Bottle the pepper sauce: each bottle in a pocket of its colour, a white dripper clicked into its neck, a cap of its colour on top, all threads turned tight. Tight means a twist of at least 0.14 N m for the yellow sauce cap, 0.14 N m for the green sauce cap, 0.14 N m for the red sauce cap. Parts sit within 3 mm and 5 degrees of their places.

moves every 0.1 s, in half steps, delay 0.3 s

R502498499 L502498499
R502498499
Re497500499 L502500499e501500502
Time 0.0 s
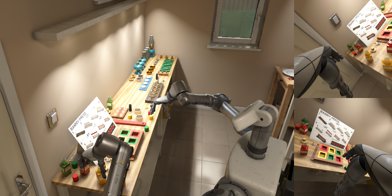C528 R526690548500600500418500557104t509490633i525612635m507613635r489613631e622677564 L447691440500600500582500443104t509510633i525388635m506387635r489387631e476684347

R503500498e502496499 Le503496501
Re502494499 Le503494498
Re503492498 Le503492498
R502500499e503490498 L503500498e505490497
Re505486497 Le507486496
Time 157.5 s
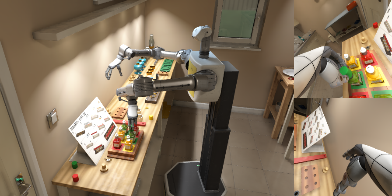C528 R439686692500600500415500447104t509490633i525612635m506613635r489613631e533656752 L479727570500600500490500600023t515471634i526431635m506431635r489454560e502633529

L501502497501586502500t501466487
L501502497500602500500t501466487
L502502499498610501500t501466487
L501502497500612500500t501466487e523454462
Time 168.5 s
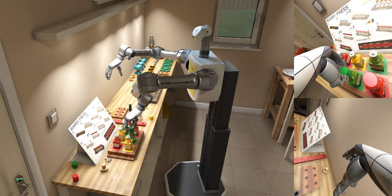C528 R439686692500600500415500447104t509490633i525612635m506613635r489613631e533655752 L478728570500600499591500542024t515471634i526432635m506431635r489454560e507622518

L503500498502608499500t501465487e536476459
L503500498502598499500t501465486e516476488
L502500499503586501500t501465486
L500500500503576501500t501465486
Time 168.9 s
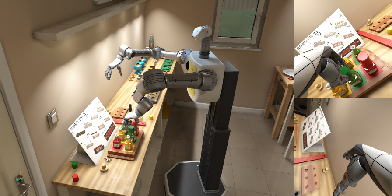C528 R439686692500600500415500447104t509490633i525612635m506613635r489613631e533655752 L479729570500600498589499454024t515471634i525432635m506431635r489454560e518612505

L500498500502572499500t501465487
L502498499501570497500t501465486
L502498499499564498500t501465486
L503500498499542498500t501465486i498519493
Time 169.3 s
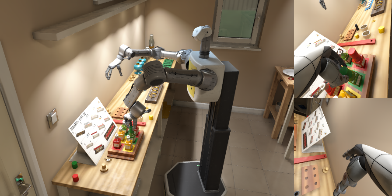C528 R439686691500600500415500447104t509490633i525612635m506613635r489613631e533655752 L479729570499600500554500416024t515471634i525431635m506431635r489454560e516605511

Lt500465486m500515493
L503498498500498500500t500466487
L503498498t500466487
Lt500466487
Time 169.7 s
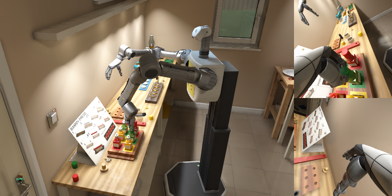C528 R439686692500600500415500447104t509490633i525612635m506613635r489613631e533655752 L479729570500600500519500402023t515471634i525430636m506433634r489454560e511601524

Lt500466487
Lt500466487
Lt499470489i498518494m500512495
Lt499487497i499507498m500505498
L503496498t500501500i500499500m501500500
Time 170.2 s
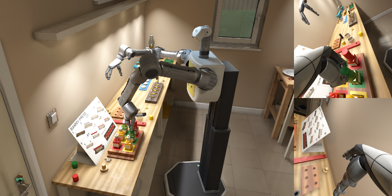C528 R439686692500600500415500447104t509490633i525612635m506613635r489613631e533655752 L479729570500600500522500402024t515471634i525430636m505433635r489454560e511601524

Lm500499500
hold
Lt500500499i500499500m500499500
Lt500501500i500498500m500498500
L502488499t499505500i500494500m500493500r500501502
L503474501t499508500i500492500m501489500r500501506
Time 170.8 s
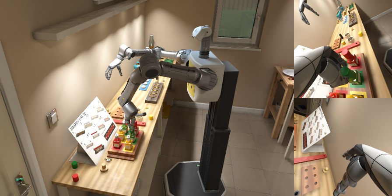C528 R439686692500600500415500447104t509490633i525612635m506613635r489613631e533655752 L479728570500600500521500402028t515474634i525428636m505431635r489454560e511600524

L510456513t499509500i500490500m501487500r500503507
L518446533i500492499m501490500r500502507
L529452566500496500500r500501505
L541466597500492500500i501498500
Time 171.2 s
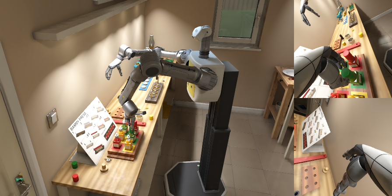C528 R439686692500600500415500447104t509490633i525612635m506613635r489613631e533655752 L479724571500600500521500402045t513481634i525419636m506420635r489455565e513596525

L549486613500486500500r500500502
L552500618500482500500
L552510618503480501500
L554514617503478501500
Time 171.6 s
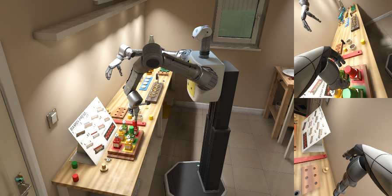C528 R439686692500600500415500447104t509490633i525612635m506613635r489613631e533655752 L487716590499600499527499404053t513484634i526414635m507415635r489457570e513589533

L552522614503476501500
L552528614503476501500
L550538615503478501500e455610561
L549546613503480501500
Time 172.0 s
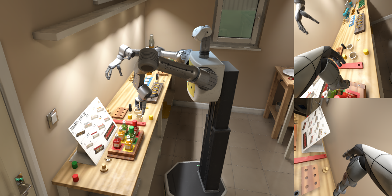C528 R439686692500600500415500447104t509490633i525612635m506613635r489613631e533655752 L497719612500600499540499408053t513484634i526414636m507414635r489457571e509597536

L547558610503484501500
L544572602503488501500
L536582581503492501500
L527584559
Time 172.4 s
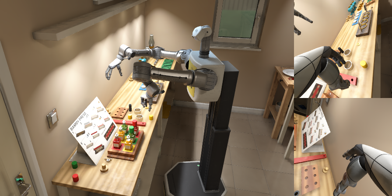C528 R439686692500600500415500447104t509490633i525612635m506613635r489613631e533655752 L508729638500600499554499416053t513484634i526415636m507414635r489457571e498624554

L516570533502498503500
L508550516
L503528505
hold
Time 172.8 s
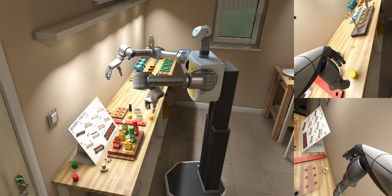C528 R439686692500600500415500447104t509490633i525612635m506613635r489613631e533655752 L514746652500600499558499418053t513484634i526415636m507414635r489457571e498643567

hold
hold
hold
hold
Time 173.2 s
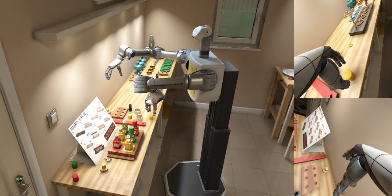C528 R439686692500600500415500447104t509490633i525612635m506613635r489613631e533655752 L514749653500600500558500418053t513484634i526415636m507414635r489457571e499647568

L501500497
hold
L501498497
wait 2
L502506496t500499500i500501500m500501500
L501516497t501495500i500505500m500504500
L502530499m500505500
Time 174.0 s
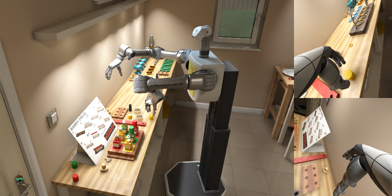C528 R439686692500600500415500447104t509490633i525612635m506613635r489613631e533655752 L514749653500600500558500418053t513484634i526415636m507414635r489457571e499647568

L503540498499500498500t501496500i500506499m500505500
L503534498t501497500i500506499m500504500
L502522499t500497500i500505500m500504500
Lt500497500m500504500
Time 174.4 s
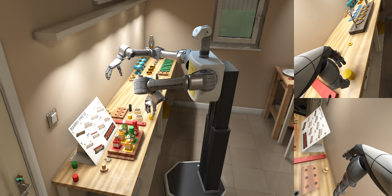C528 R439686692500600500415500447104t509490633i525612635m506613635r489613631e533655752 L514754653500600500558500418045t514480634i526419636m507419635r489457571e499652568

L502502496t500497500i500503500m500504500
Lt500497500i500505500m500504500
Lt501497500m500504500
Lt501497500i500504500m500504500
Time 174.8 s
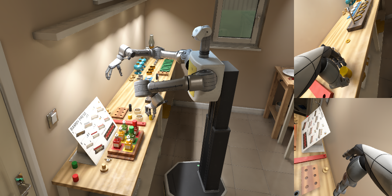C528 R439686692500600500415500447104t509490633i525612635m506613635r489613631e533655752 L514759653500600499558499418036t514477634i526424635m506424635r489457571e500654569

L502498499t501497500i500505500m500504500
Lt500500501m500504500
L502496499t500499500i499500500m501500500
L503484498t501485497i499505498m500505498r500500499
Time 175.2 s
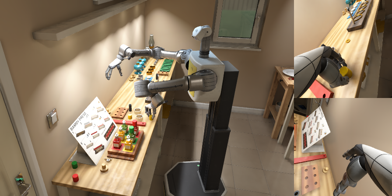C528 R439686692500600500415500447104t509490633i525612635m506613635r489613631e533655752 L514759652500600500558499418029t515474634i526429635m506428635r489457571e500655568

L502466496t503471491i498511496m500511495r500500497
L498438489t504464486i498517494m499516493
L495414480500498500500t503466487i497517494m499516493r500500497
L489402460500492500500t503466487i497519493m499518492r500500497
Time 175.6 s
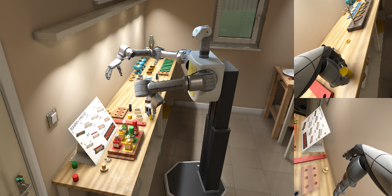C528 R439686692500600500415500447104t509490633i525612635m506613635r489613631e533655752 L514758652500600500558499418027t515473634i526431635m507429635r489457571e500654568

L483402442500482500500t503467487r500500497e497416446
L476410428500466500500t503466486r500499497e500426436
L473418418500450500500t503466487r500499497
L471430415500434500500t503466487r500499497
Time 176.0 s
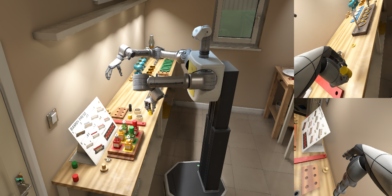C528 R439686692500600500415500447104t509490633i525612635m506613635r489613631e533656752 L512739647500600500561500421024t515470634i527431635m507430635r489457566e498636560

L472444414499420498500t503466487r500499497
L472454416499412498500t503466486
L472462421497408499500t504466486r500499498
L474470424497404499500t504466486r500498499e501500497
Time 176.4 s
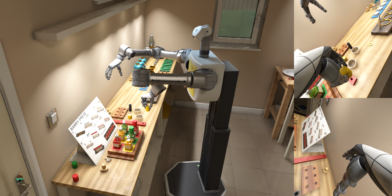C528 R439686692500600500415500447104t509490633i525612635m506613635r489613631e533655752 L506724632500600501583500444023t515470634i527431635m507430635r489456563e498628549

L475474426497400499500t503466487e500508500
L476478428498400501500t503466487
L476482428496400500500t503466487e500488507
L477484429497400499500t504466486e502462515
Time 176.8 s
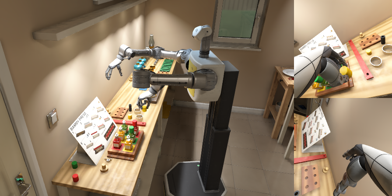C528 R439686692500600500415500447104t509490633i525612635m506613635r489613631e533655752 L499715614501600501599499516023t515470634i527431635m507430635r489454560e499627544

L477484432497400499500t504466486e504456507
L477488429497398499500t504466486e506464499
L474490427497398499500t504466486e506480480
L472492425498400501500t504466486e506506461
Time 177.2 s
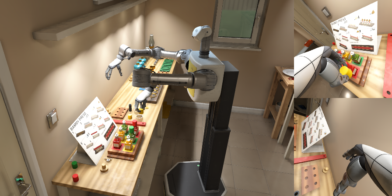C528 R439686692500600500415500447104t509490633i525612635m506613635r489613631e533655752 L493711599500600501563499577023t515470634i527431635m507430635r489453560e500622544

L475494421500402500500t504466486e509506457
L474498417499402498500t504466486e511504453
L471500415499406498500t504466486e515510444
L468506407500414500500t504466486e517526436
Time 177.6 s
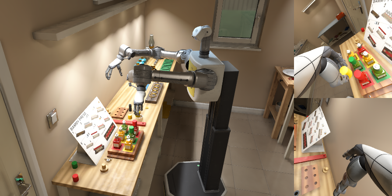C528 R439686692500600500415500447104t509490633i525612635m506613635r489613631e533655752 L488709585500600500495500600023t515470634i527431635m507430635r489453560e502620536

L467514401498422501500t504466486
L467528401500442500500t504466486
L471538412500462500500t504466486
L482536441500482500500t504466486
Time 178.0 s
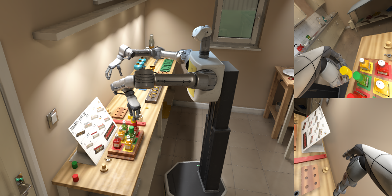C528 R439686692500600500415500447104t509490633i525612635m506613635r489613631e533655752 L480710566500600500434500575023t515470634i527431635m507430635r489453560e505623522

L494530471t504466486
L499516491499500503500t504466486i496519493
L502504499t504466486
Lt504466486
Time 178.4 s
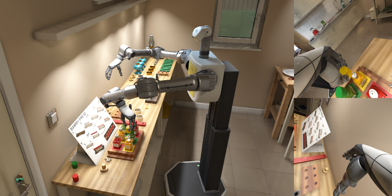C528 R439686691500600500415500447104t509490633i525612635m506613635r489613631e533655752 L475717551501600500418501557023t515470634i527431635m507430635r489453560e507628516

Lt504466486
L503500498t504466486
L502506499t504466486
L502512499t504466486
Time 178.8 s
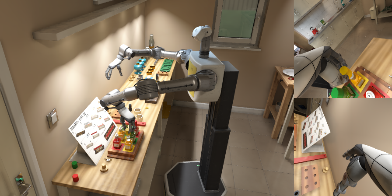C528 R439686692500600500415500447104t509490633i525612635m506613635r489613631e533655752 L474719550500600500417500556023t515470634i527431635m507430635r489453560e508630516

L503520498t504466486
L503528498t504466486
L503530498t504466486
L503526498t504466486
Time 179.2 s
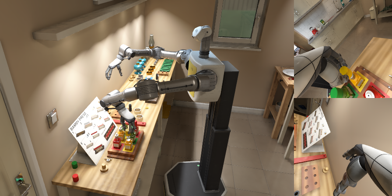C528 R439686692500600500415500447104t509490633i525612635m506613635r489613631e533655752 L474721550500600500418500557023t515470634i527431635m507430635r489453560e507631516

L503518498t504466486
L502510499500506500500t504466486
L503504501500528500500t504466486
L502502499500554500500t504466486
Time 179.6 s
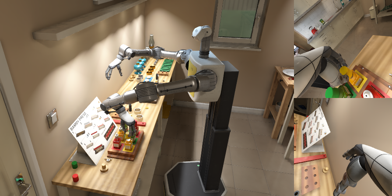C528 R439686692500600500415500447104t509490633i525612635m506613635r489613631e533655752 L474727550500600500418500557023t515470634i527431635m507430635r489453560e507635517

L502502499500578500500t504466487m499518493
L502502499500592500500t504466487
L502502499500600500500t504466487e501456506
L502502499500604500500t504466486
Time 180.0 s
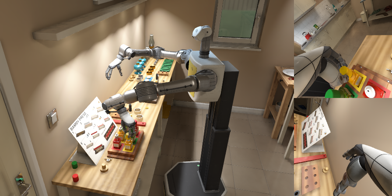C528 R439686692500600500415500447104t509490633i525612635m506613635r489613631e533655752 L475728550501600500436500576023t515470634i527431635m507430635r489453560e506632519

L503502498500606500500t504466486
L503502498500606500500t504466486
L502502499501604502500t504466486
L502502499501604502500t504466486e525464468
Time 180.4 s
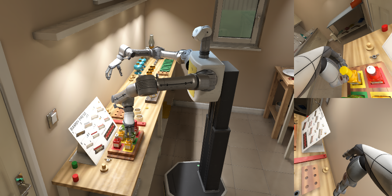C528 R439686692500600500415500447104t509490633i525612635m506613635r489613631e533656752 L474728550500600500493500600023t515470634i527431635m507430635r489453560e507625519

L503502498500604500500t504466486i496519493
L503502498500606500500t504466486
L503502498500604500500t504466486e543474448
L504502500501604502500t504466486e547484443
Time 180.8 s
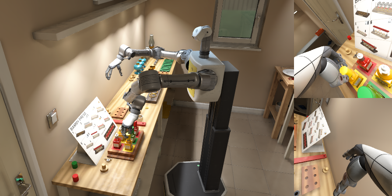C528 R439686692500600500415500447104t509490633i525612635m506613635r489613631e533655752 L474728550500600500571500571023t515470634i527431635m507430635r489453560e513614511

L506504499502604499500t504466486e558506426
L505504497502604499500t504466486e556516430
L504504495503604501500t504466486e526494474
L502504499504604502500t504466486
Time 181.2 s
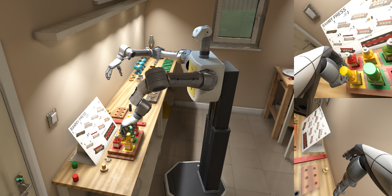C528 R439686692500600500415500447104t509490633i525612635m506613635r489613631e533655752 L474728551500600499599500512023t515471634i526431635m507431635r489453560e520610502

L500504500503604501500t504466486
L500502500500604500500t504465487
L502502499499604498500t504465487m499516493
L502502496499596498500t504465487
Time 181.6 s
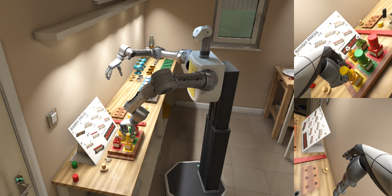C528 R439686691500600500415500447104t509490633i525612635m506613635r489613631e533655752 L475728551499600500580500440023t515471633i526432635m507431635r489453560e525607498

L504502495499562498500t504465487
L504502495t504465487
Lt503465486
Lt503465486
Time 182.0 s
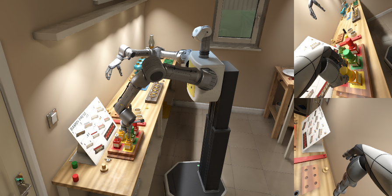C528 R439686692500600500415500447104t509490633i525612635m506613635r489613631e533655752 L474728551499600500514500401023t515471634i526432635m506431635r489453560e514602518

Lt502473491i497514495m500513494
Lt501491498i499505499m500504499
L502500499500500500500t500501500i500499500m500499500
hold
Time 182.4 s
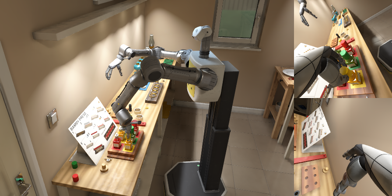C528 R439686692500600500415500447104t509490633i525612635m506613635r489613631e533655752 L475728550500600500509500400023t515471634i526432635m506431635r489453560e513602518

L502500499500496500500i500499500m500499500
L502500499500472500500t500500499
L502500499500444500500t500502500i500497500m500497500
L502498499500418500500t499505500i500493500m500494500r500501503
L500498500501400502500t499506501i499491500m501493500r500503507
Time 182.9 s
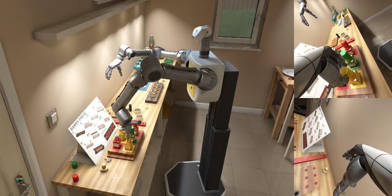C528 R439686692500600500415500447104t509490633i525612635m506613635r489613631e533655752 L474728551500600500512500401028t515473634i526429635m506429635r489453560e514602517

L503498501501392502500t499503500i499495500r500503507
L506500499500392500500t500500501r500502507e567590376
L504498495500392500500t500499500
L499494494501390502500t500499500r500500503e510586463
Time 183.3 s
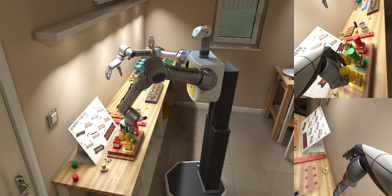C528 R439686692500600500415500447104t509490633i525612635m506613635r489613631e533655752 L474729551500600500568500427040t514478634i526422635m506423635r489455565e523605501

L498496497499390503500
L498496504499390503500
L500498504499392503500
L501500502498392501500e439540564
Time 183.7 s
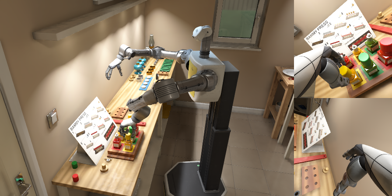C528 R439686691500600500415500447104t509490633i525612635m506613635r489613631e533655752 L475728550501600500600499498040t514477634i525421635m507421635r489456571e527622490

L502500499498390501500
L502498499498390501500
L503500501497392499500
L501500502497392499500
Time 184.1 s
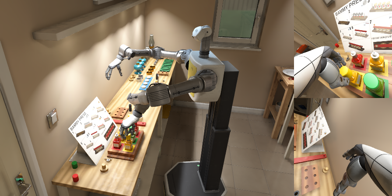C528 R439686692500600500415500447104t509490633i525612635m506613635r489613631e533655752 L474728550500600501572499570040t514477634i525421635m507421635r489456571e516630501

L501500502500392500500
L502500499500390500500e480528536
L503500498500392500500e480512536
L502498499500392500500e487508525
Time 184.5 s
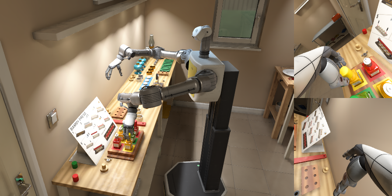C528 R439686692500600500415500447104t509490633i525612635m506613635r489613631e533655752 L475728550500600500510500600040t514477634i525421635m507421635r489456571e511637509

L502498499500392500500
L501500497501392502500
L502502496501392502500
L502500496501392502500
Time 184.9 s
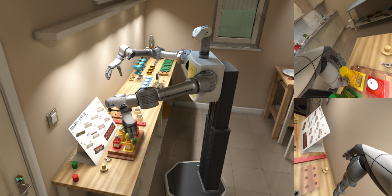C528 R439686692500600500415500447104t509490633i525612635m506613635r489613631e533656752 L475728550500600500435500576040t514477634i525421635m507421635r489456571e508641514

L502500499503392501500
L502500499503390501500
L502500499501390502500
L502500499501392502500
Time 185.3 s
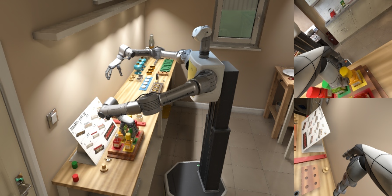C528 R439686692500600500415500447104t509490633i525612635m506613635r489613631e533655752 L475728550500600499400500508040t514477634i525421635m507421635r489456571e512648509

L502500499502392503500
L501500497502390503500
L502498499502390503500
L502498499502400503500
